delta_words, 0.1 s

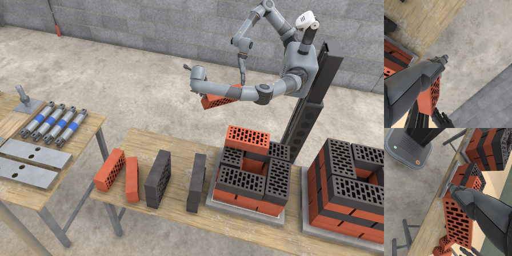R 303 1016 1450, -70 71 -9, 58 49 -65, 28, tips 58 103 74, 33 143 96, 6 152 102, -22 145 96. L 112 937 1317, 38 22 90, 12 -98 18, 28, tips 58 -103 74, 33 -143 96, 6 -153 102, -23 -152 86. Base. Camera 1455, 3 72 69, 100 -5 0

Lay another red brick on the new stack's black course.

R left 10 up 11 near 5 tipnear 3 cw 6 tipleft 1 open 1t500500500i500500500m500500501r502479518 L right 12 up 8 away 4 tipaway 1 ccw 3 tipright 5 close 1t500500500i500501501m500501500r503532530 B500500538
